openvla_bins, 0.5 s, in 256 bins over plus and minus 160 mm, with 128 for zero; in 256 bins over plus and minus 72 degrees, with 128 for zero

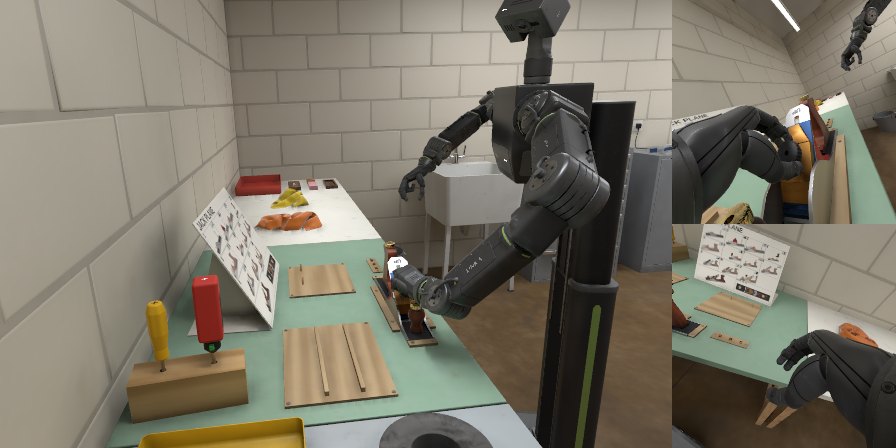R 264 -91 1525, 1 99 -11, -100 2 7, 32, tips 12 17 104, 20 62 105, 5 62 106, -8 34 56, -18 34 49. L 167 153 1056, -7 49 87, 52 76 -39, 27, tips 15 -18 105, 20 -57 105, 5 -58 105, -8 -34 51, -18 -33 45. Base. Camera 1357, -3 -96 -27

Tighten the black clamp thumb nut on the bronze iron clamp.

128 128 128 128 128 128 104 128 128 128 128 128 128 128 128 128 128 128 128 128 128 128 127 128 128 122 171 205 38 127 128 129 128 129 128 128 128 128 128 128 127 128 127 127 128 128 128
